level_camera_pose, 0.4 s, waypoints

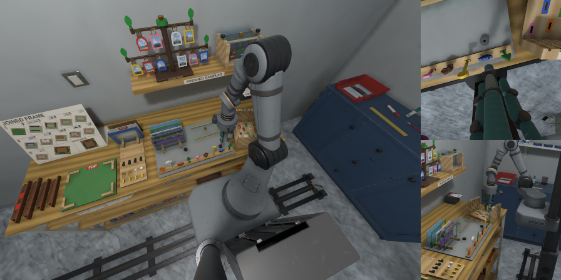R 81 689 446, 1 100 0, 67 0 75, 28. Camera 863, 0 84 54, 100 0 0
R520672362501600500567500575028

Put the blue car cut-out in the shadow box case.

R519706360500600500565500576028
